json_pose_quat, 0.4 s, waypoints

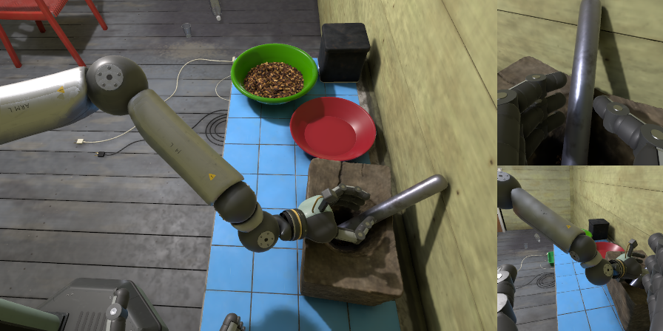R 549 26 383, 20 98 -7, 98 -19 9, 126, tips 0 -75 145, 23 74 147, 0 74 147, -23 74 147. L 851 275 174, 91 32 -26, 34 -94 0, 27, tips 0 22 144, 23 -22 147, 0 -22 147, -23 -22 147. Camera 660 -28 791, -7 55 -83, 100 6 -5
{"right": {"position": [0.549, 0.026, 0.383], "rotation": [0.408, -0.546, -0.487, -0.546], "gripper": 0.126, "thumb": [0.000, -0.075, 0.145], "index": [0.023, 0.074, 0.147], "middle": [0.000, 0.074, 0.147], "ring": [-0.023, 0.074, 0.147]}, "left": {"position": [0.851, 0.275, 0.174], "rotation": [0.103, -0.780, -0.136, -0.601], "gripper": 0.027, "thumb": [0.000, 0.022, 0.144], "index": [0.023, -0.022, 0.147], "middle": [0.000, -0.022, 0.147], "ring": [-0.023, -0.022, 0.147]}}

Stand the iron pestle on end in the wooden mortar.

{"right": {"position": [0.550, 0.026, 0.366], "rotation": [0.408, -0.546, -0.488, -0.546]}, "left": {"position": [0.852, 0.274, 0.173], "rotation": [0.102, -0.781, -0.136, -0.601], "gripper": 0.026, "thumb": [0.000, 0.022, 0.145], "ring": [-0.023, -0.023, 0.147]}}
